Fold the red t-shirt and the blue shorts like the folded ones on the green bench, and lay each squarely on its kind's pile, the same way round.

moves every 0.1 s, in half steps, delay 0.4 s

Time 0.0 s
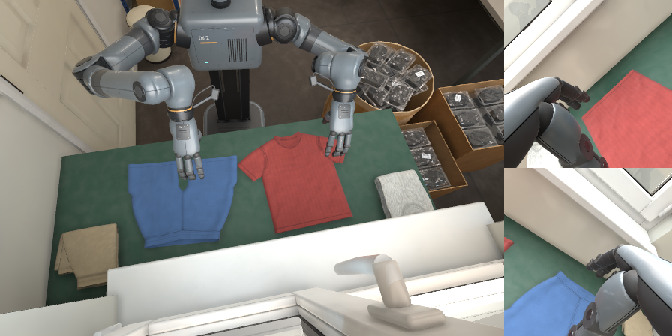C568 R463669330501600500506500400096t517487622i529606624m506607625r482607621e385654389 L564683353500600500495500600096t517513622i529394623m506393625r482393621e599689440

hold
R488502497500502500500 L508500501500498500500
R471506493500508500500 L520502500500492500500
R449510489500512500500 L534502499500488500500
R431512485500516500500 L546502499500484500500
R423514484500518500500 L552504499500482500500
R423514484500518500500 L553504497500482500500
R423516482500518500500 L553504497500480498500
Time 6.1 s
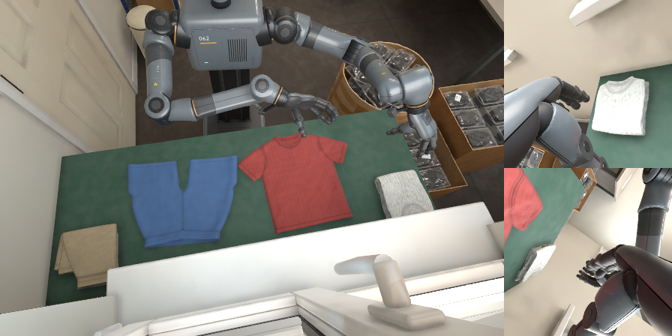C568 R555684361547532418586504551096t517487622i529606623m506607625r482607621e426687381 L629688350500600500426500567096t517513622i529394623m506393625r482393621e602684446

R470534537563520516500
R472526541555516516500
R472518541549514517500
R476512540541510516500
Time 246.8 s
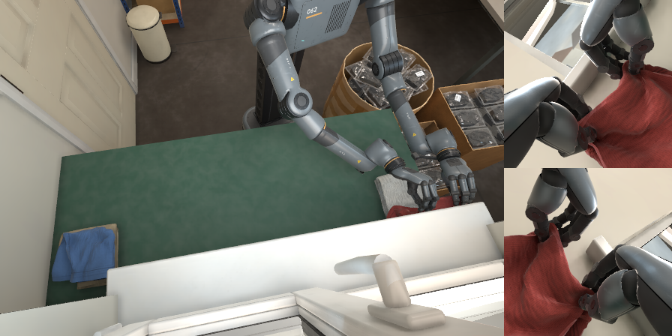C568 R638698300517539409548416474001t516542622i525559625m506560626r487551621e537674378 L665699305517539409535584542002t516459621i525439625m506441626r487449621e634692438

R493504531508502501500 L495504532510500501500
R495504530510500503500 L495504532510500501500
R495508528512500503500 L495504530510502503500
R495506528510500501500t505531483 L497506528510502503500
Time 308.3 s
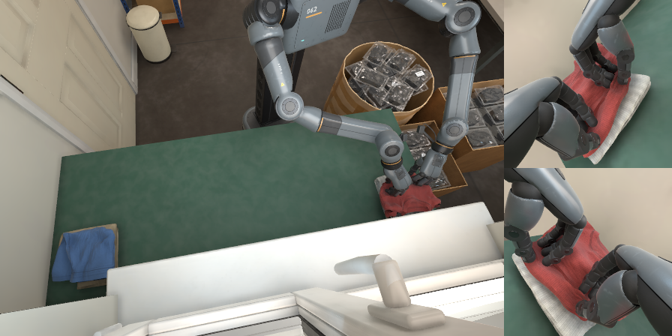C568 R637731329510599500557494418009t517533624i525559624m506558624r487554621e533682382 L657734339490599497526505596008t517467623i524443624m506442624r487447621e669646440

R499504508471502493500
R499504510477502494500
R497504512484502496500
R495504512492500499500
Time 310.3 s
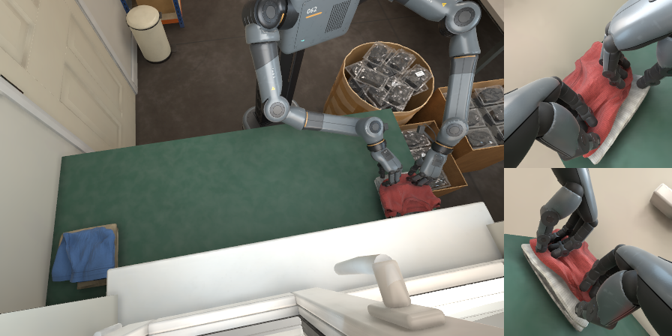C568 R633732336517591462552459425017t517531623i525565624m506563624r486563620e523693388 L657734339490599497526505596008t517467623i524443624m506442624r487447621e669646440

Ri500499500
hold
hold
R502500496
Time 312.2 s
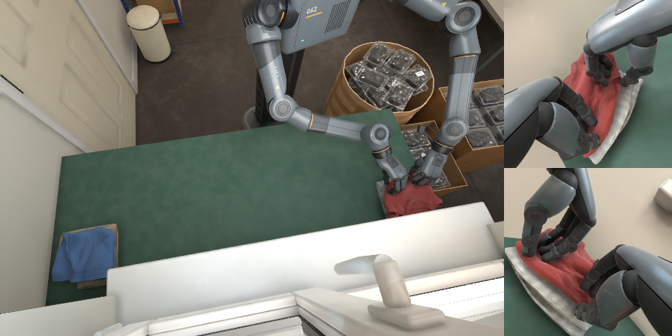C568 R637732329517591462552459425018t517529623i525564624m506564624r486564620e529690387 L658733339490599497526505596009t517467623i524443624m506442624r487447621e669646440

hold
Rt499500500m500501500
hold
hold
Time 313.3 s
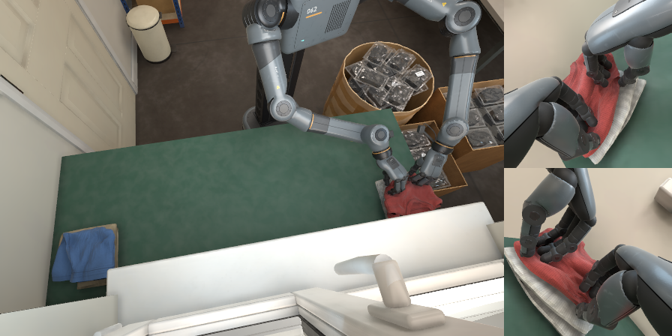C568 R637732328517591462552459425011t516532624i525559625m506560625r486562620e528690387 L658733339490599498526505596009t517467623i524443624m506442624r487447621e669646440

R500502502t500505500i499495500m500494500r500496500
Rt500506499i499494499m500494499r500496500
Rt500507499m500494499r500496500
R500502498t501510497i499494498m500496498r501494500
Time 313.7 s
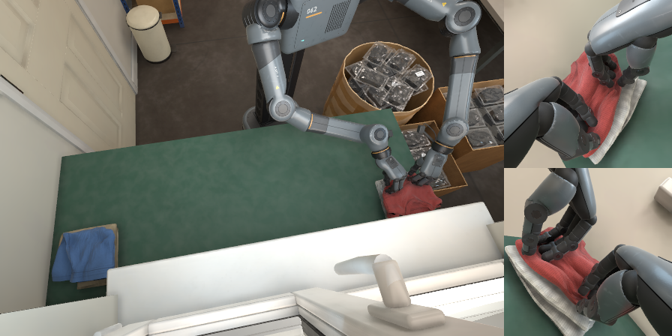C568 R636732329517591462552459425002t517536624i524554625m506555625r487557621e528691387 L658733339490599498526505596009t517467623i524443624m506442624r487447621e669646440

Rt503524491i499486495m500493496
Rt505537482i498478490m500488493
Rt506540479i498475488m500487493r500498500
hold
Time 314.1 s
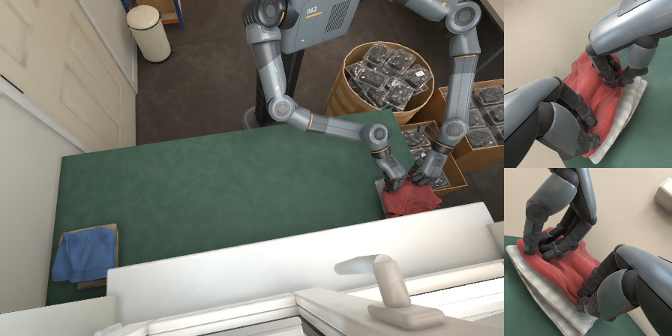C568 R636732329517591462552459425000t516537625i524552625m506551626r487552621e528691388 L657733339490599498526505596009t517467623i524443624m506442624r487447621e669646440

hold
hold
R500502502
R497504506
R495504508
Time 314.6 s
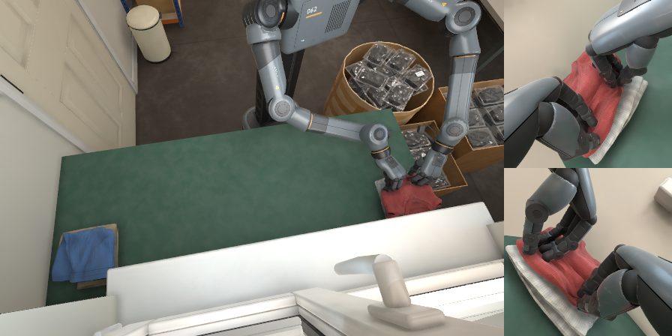C568 R636732329517591462552459425000t516539624i524552625m506551625r487547621e528691388 L657733339490599498526505596009t517467623i524443624m506442624r487447621e669646440

R495504510
R495504512
R495502514
R495502514
R495502514
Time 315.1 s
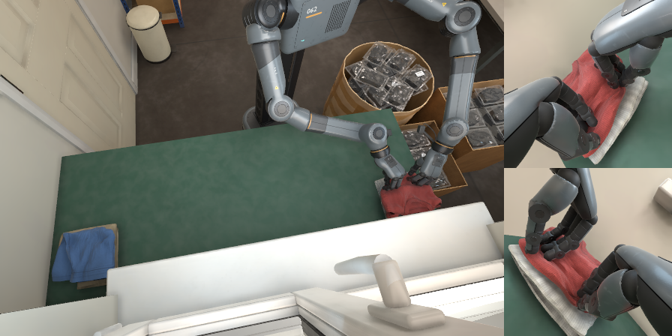C568 R635732330517591462552459425000t516539624i524552625m506551625r487547621e527692388 L657733339490599498526505596009t517467623i524443624m506442624r487447621e669646440

R495502512
R495502510
R495502508e494498497
R495502506e494498495
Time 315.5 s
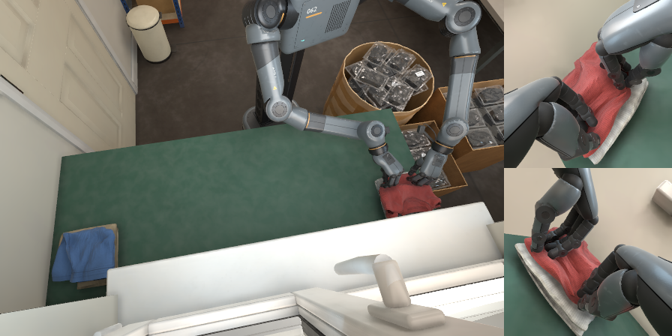C568 R634732333517591462552459425000t516539624i524552625m506550625r487547621e525693389 L657734339490599498526505596009t517467623i524443624m506442624r487447621e669646440

hold
R500502502
hold
hold
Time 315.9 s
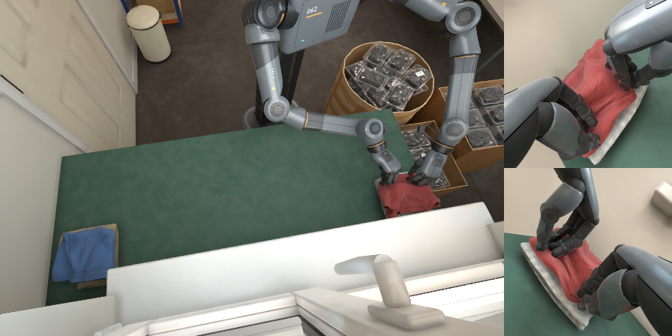C568 R633733335517591462552459425000t516539624i524552625m506550625r487547621e523693388 L657733339490599498526505596008t517467623i524443624m506442624r487447621e669646440

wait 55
R500498500
R500494500
R500490502
R500488502
R498486502
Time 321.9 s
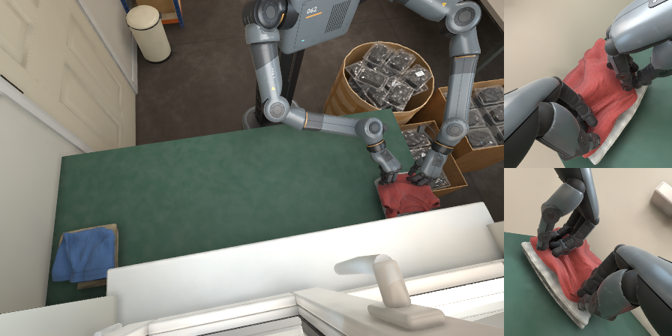C568 R633732336517591462552459425000t516539624i524552625m506550625r487547621e523693388 L657734339490599498526505596008t517467623i524443624m506442624r487447621e669646440

R500484504
R500484504
R500486504
R498490502
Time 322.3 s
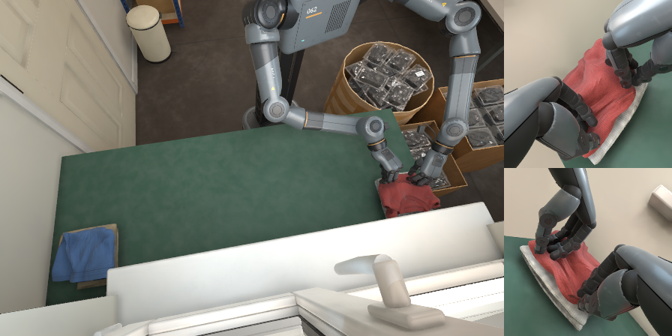C568 R633730336517591462552459425000t516539624i524552625m506550625r487547621e523693388 L657734339490599498526505596008t517467623i524443624m506442624r487447621e669646440

R498492502
hold
hold
hold
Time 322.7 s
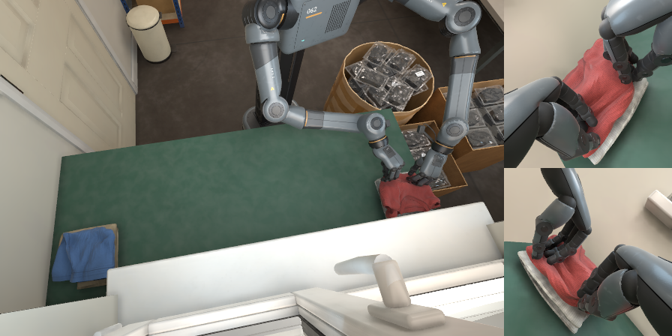C568 R633727337517591462552459425000t516539624i524552625m506550625r487547621e523693388 L657734339490599498526505596008t517467623i524443624m506442624r487447621e669646440

R500496500
R500492502
R500488504
R500486504
R500484504
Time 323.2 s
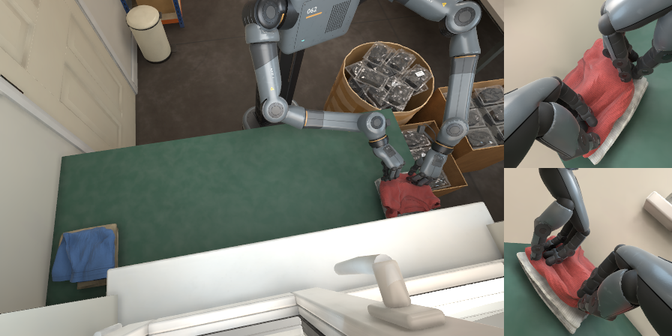C568 R633726337517591462552459425000t516539624i524552625m506550625r487547621e522693388 L657734339490599498526505596008t517467623i524443624m506442624r487447621e669646440

R500484504
R500486504
R498490504
R498494502
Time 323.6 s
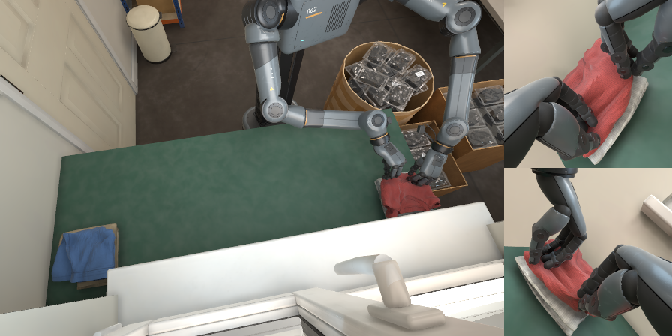C568 R633723338517591462552459425000t516539624i524552625m506550625r487547621e522692387 L657734339490599498526505596008t517467623i524443624m506442624r487447621e669646440

hold
hold
hold
hold
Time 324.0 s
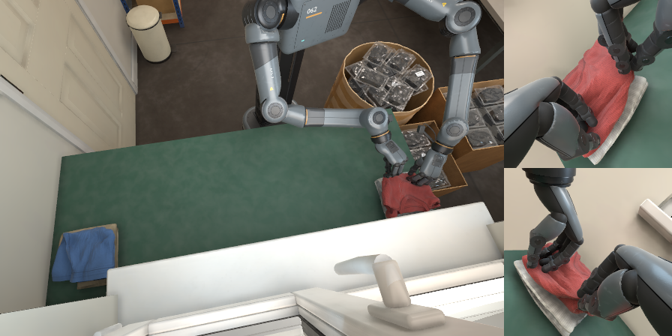C568 R633721339517591462552459425000t516539624i524552625m506550625r487547621e522692387 L657733339490599498526505596008t517467623i524443624m506442624r487447621e669646440

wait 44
Lt500497500i500501500
Lt501487496i499506498m500503499
Lt503475490i499513495m500507497
Lt505467484i499518492m500510496r500501500
Lt504475486m500508496
Lt504477488m500507497r500502500
Li499518492m500507497
Lt505478488r500502500
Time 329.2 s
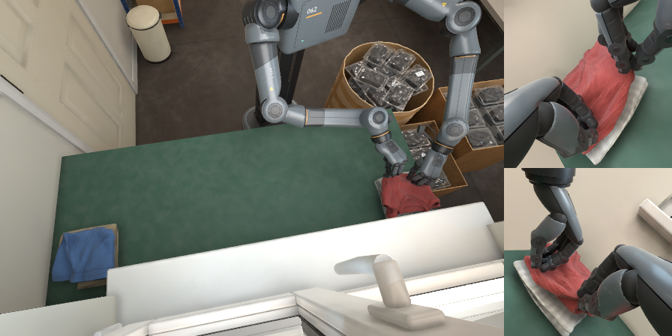C568 R633721339517591462552459425000t516539624i524552625m506550625r487547621e522692387 L657734339490599498526505596000t517456620i524448623m506446623r487447621e669646440

Lt505477488m500507497r500502500
Lt505477487i498519491m500508497
Lr500502499
Lt505476487r500502499
Li498520491m500508496
Lt505475486r500502500
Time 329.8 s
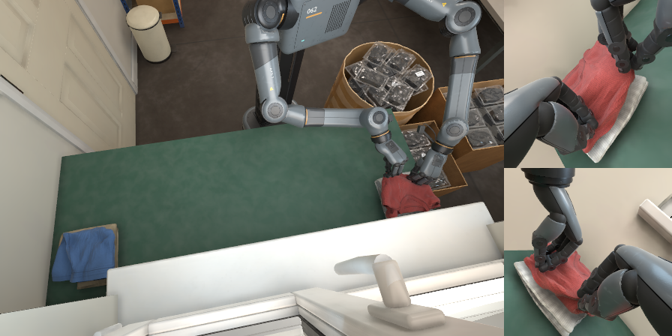C568 R633721339517591462552459425000t516539624i524552625m506550625r487547621e522692387 L657734339490599498526505596000t516453620i524447624m506449623r487450621e669646440

hold
Li498520490m500509496
hold
Lt505474486
Li498521490
R500500500 L502500500498500500500
L502496500496500498500
R502502500502500502500 L502490502494498497500m500509495
R502502500504500502500 L500484504492498497500t506473484
R502502500504500502500 L500482504490498497500
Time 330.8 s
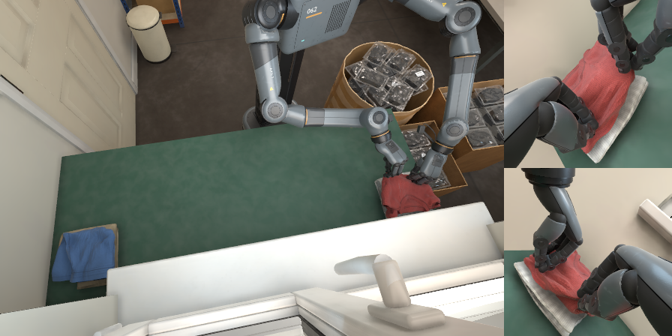C568 R633721339517591462552459425000t516539624i524552625m506550625r487547621e522692387 L657733339490599497526505596000t516453621i524448625m506449624r487452621e669646440

R500502500504500504500 L500480504488498497500i498521489
R500502500504500504500 L499482506488498495500
R500502500504500502500 L501482510488498495500
R498500502506498503500 L499484514486500495500
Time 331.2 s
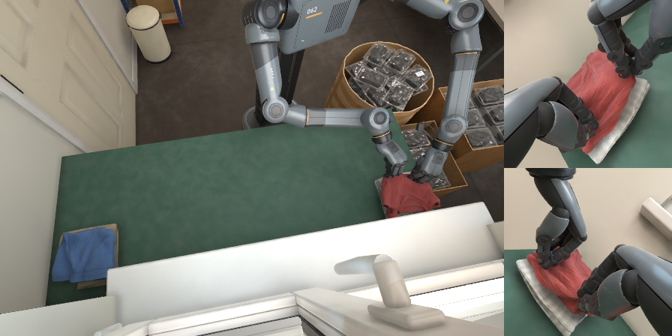C568 R633722339515592464552462424000t516539624i524552625m506550625r487547621e523692387 L657730339492599491525510596000t516453621i524448625m506449624r487452621e672644443

R498500504508498503500e499492492 L498486516486500495500
R498500504506500503500 L499486514488500495500
R498500502504500502500 L499488512492500497500
R498500502 L499492508494498497500
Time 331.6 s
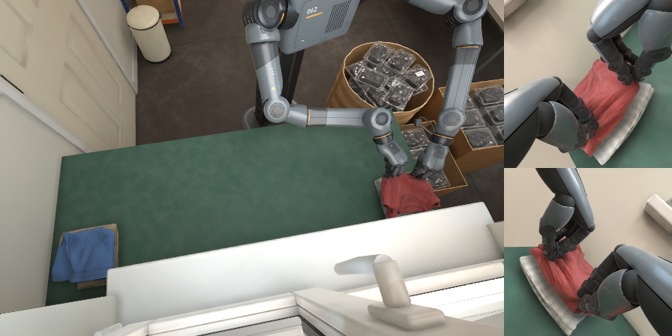C568 R633722339513594467554466423000t516539624i524552625m506550625r487547621e524691387 L657727341496598482525518595000t516453621i524448625m506449624r487452621e675643450

R498500502502500500500
L500500502
hold
hold
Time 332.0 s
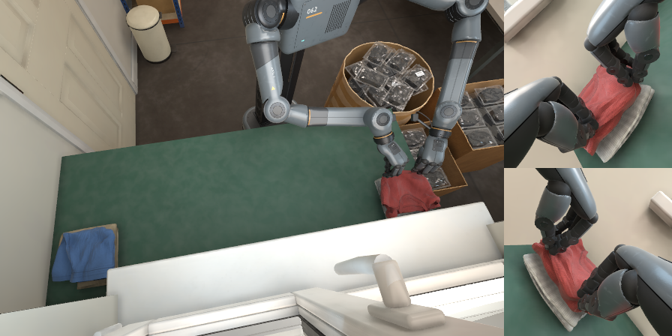C568 R633722339512595470555469422000t516539624i524552625m506550625r487547621e524690386 L657724343499597475525524594000t516453621i524448625m506449624r487452621e677643455

R500500500
hold
hold
L502500502
hold
L500500500
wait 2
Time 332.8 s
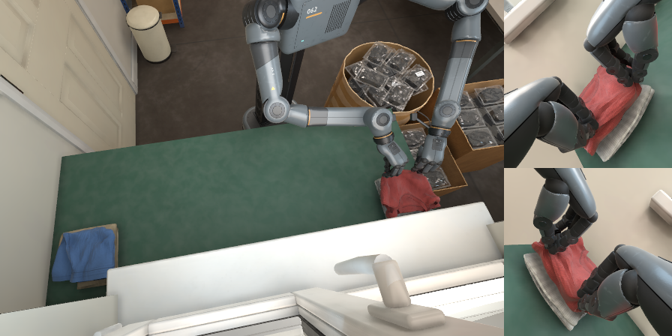C568 R633722339512595471554469422000t516539624i524552625m506550625r487547621e524690386 L657724344500597475525524594000t516453621i524448625m506449624r487452621e678643455

R498500504 L500500504
R497502510498500502500 L499500510496500498500
R496504516496500504500 L498502516494502497500
R496504518496500504500 L498502520494502497500
R496506518496500504500 L498504520492500497500
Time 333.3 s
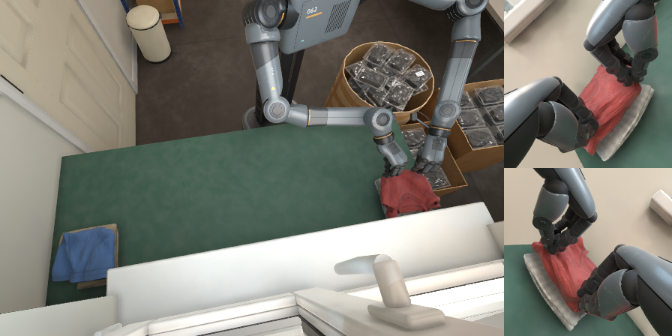C568 R633722340512595471554469422000t516539624i524552625m506550625r487547621e523690386 L657724344500597475525524594000t516453621i524448625m506449624r487452621e678643455

R496506516496500504500 L496504516492500497500
R495506514494500501500 L499506514494500497500
R497506514494500501500 L499506514494500497500
R497508512496500502500 L499508514492500495500
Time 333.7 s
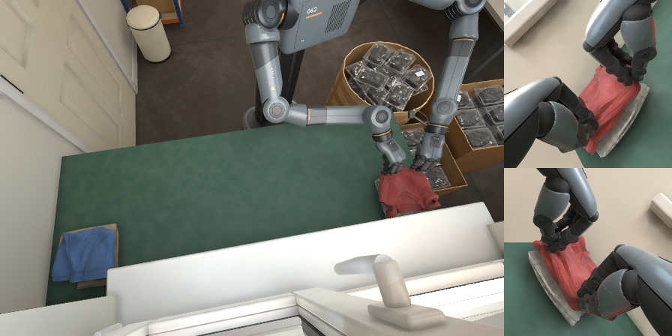C568 R632723343510594468555468423000t516539624i524552625m506550625r487547621e523692387 L657725347501596471526528593000t516453621i524448625m506449624r487452621e679646461

R497508512496500502500 L499506512492500495500
R497508510494500501500 L499506510492500497500
R497508508494500501500 L499506508494500497500
R497506506 L499508508494498497500
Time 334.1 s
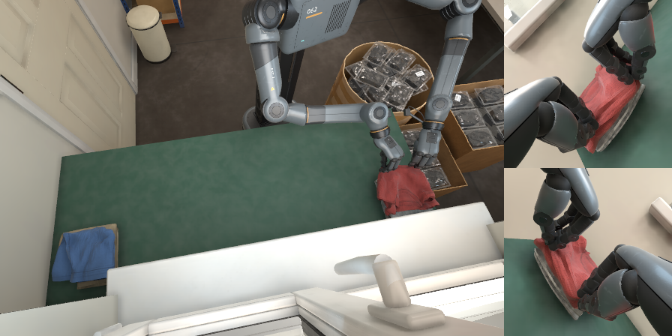C568 R631724346509593464556466424000t516539624i524552625m506550625r487547621e523693388 L656726350503594466527532591000t516453621i524448625m506449624r487452621e680651466

R498504504498500502500 L500504504496498498500
L500502502498500498500
R500500502
hold
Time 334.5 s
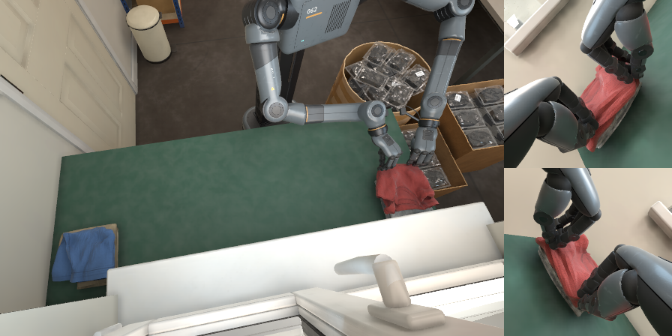C568 R631726348508592461556463426000t516539624i524552625m506550625r487547621e522694389 L656727352506592461527536589000t516453621i524448625m506449624r487452621e680656470

R500500500
hold
hold
hold
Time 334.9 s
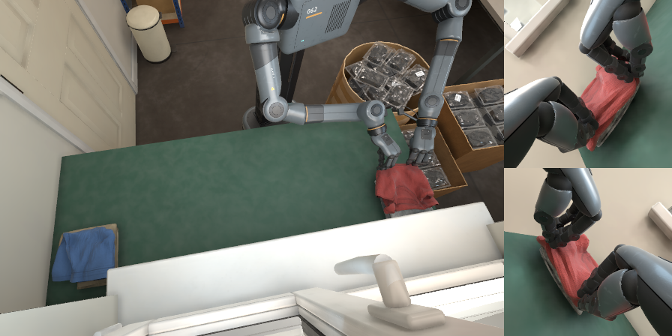C568 R631727348507591460556463426000t516539624i524552625m506550625r487547621e522694389 L656728352507591460528537589000t516453621i524448625m506449624r487452621e680657471

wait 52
R498490498498500500500 L502490498496500500500
R500478496494500499500 L502478496494500499500
R501466492492500499500 L503468494492500497500
R501462490490500499500e501486486 L503458490490500497500
R501460488490500499500 L503460490490500499500
R501460486488500499500 L503458486488500499500
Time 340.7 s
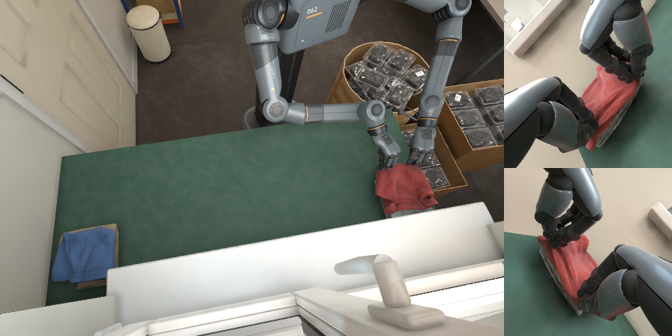C568 R631725347507591459556462426000t516539624i524552625m506550625r487547621e522694389 L656726352507591459528538588000t516453621i524448625m506449624r487452621e680658472

R502458484486500499500 L503460486486500497500
R504460482486500499500 L504460484486500497500
R504462480486500497500 L502462480486500499500
R502464478486500497500 L502462478486500499500
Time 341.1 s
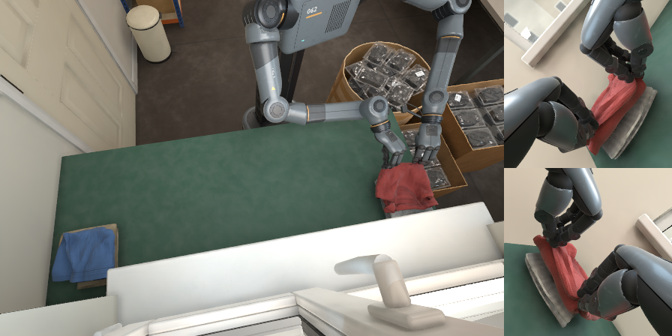C568 R631717345508587452555456429000t516539624i524552625m506550625r487547621e523691386 L657718350508587452528544585000t516453621i524448625m506449624r487452621e680657474

R502464476486500499500 L504464476486500497500
R503466474486500499500 L505466474484498496500
R503468474484500496500e501484486 L505470474484498498500
R505472474484500496500e501482486 L505470474484500496500
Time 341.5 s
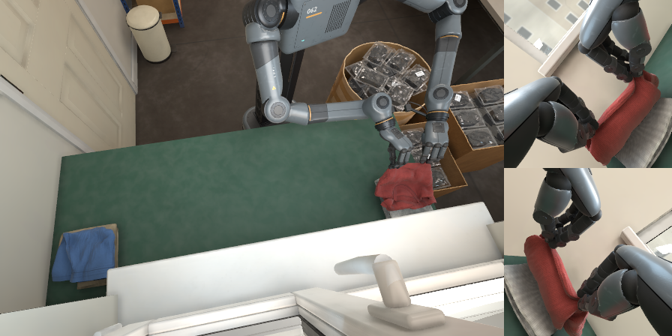C568 R632708341510582443554448434000t516539624i524552625m506550625r487547621e523689384 L658709345509582443529552580000t516453621i524448625m506449624r487452621e679662475

R505474472484500496500 L505472472484500496500
R505474470484500498500 L505474470482500496500
R505476470484500498500 L505478470484500496500
R505478470484500496500 L507480471484500498500
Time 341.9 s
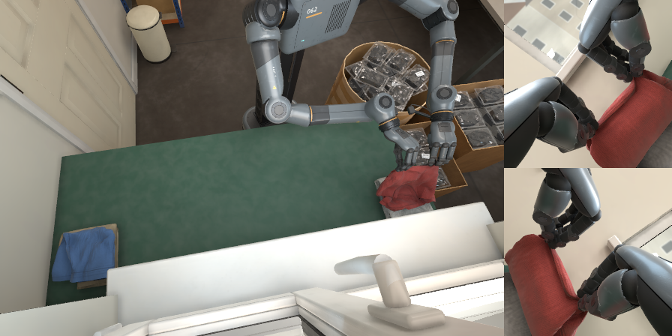C568 R633700335511575434553440441000t516539624i524552625m506550625r487547621e524685381 L659701339511575435530560574000t516453621i524448625m506449624r487452621e676670474

R503486474486500497500 L504484476486500499500
R502490482490500499500 L504492484492498499500
R501494490 L503494492496498498500t506473485
L500496498
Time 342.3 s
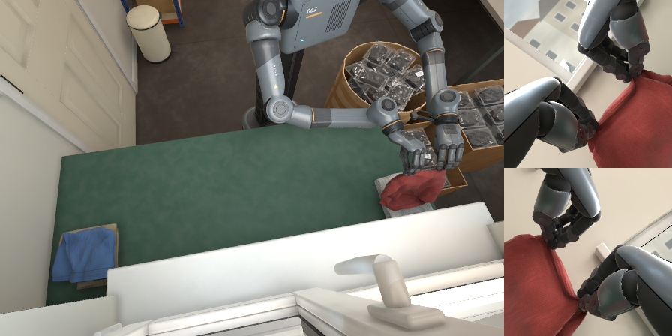C568 R634694328512566426552432448000t516539624i524552625m506550625r487547621e525682380 L660695332513566426532568566000t516453621i524448625m506449624r487452621e668683470

hold
R498498502 Lm500510495
hold
hold
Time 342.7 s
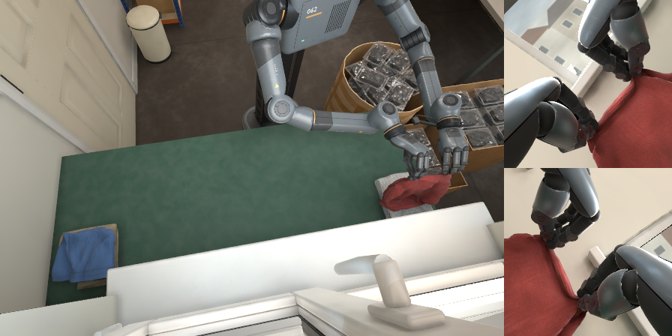C568 R635693324513562422551429452000t516539624i524552625m506550625r487547621e526682379 L661694329514562422532571562000t516453621i524448625m506449624r487452621e664687468

Li498522489
Lt506473484
hold
L500498498
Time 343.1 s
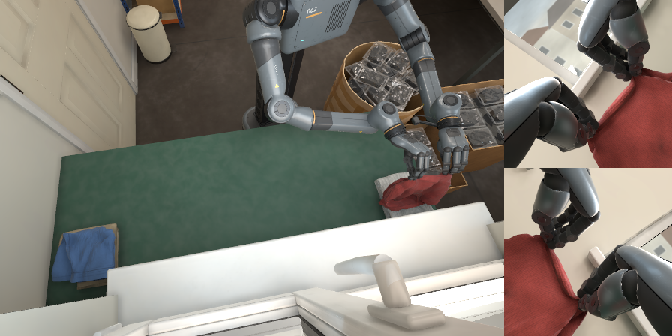C568 R635692324513562422551429452000t516539624i524552625m506550625r487547621e525682379 L661694329514562422532571562000t516453621i524448625m506449624r487452621e664687468

R501494494496500500500 L501492494496500500500
R501486486492500497500 L501488488492500499500
R502480480488498497500 L504484480488500499500
R503478474484498496500 L505480472484500498500
R503482468482500496500 L505486468482500496500
R505486466482500496500 L505492468482500496500
R505494466482500498500 L507496467482500496500
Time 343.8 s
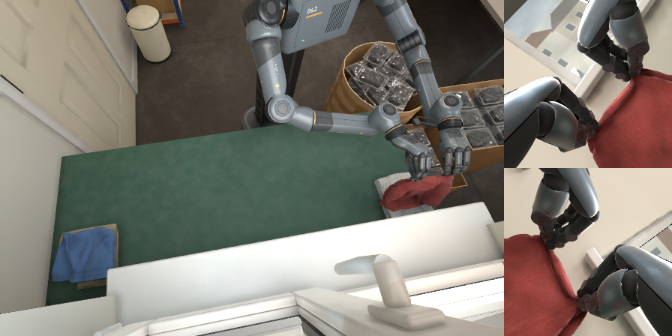C568 R635689322514557419550425456000t516539624i524552625m506550625r487547621e526680378 L661691326514557419533575558000t516453621i524448625m506449624r487452621e659692465

R506498464484500498500 L508500465484498498500
R506498462484500496500e515482493 L506502462484498498500
R506500462484498496500 L506502462484500496500
R506502464486498499500 L506506464488500497500
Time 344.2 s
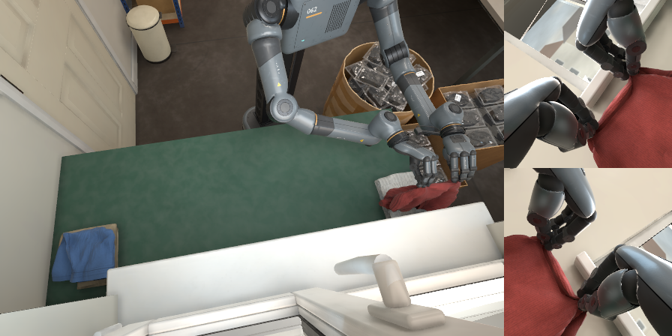C568 R636686314515545412549419467000t516539624i524552625m506550625r487547621e528678377 L662688319515545412535581547000t516453621i524448625m506449624r487452621e644698455

R505506466490500499500 L505508466490498497500
R505508472492500497500 L505508474492498497500
R504508482 L502508482
R501504492498500500500 L501506490498500500500
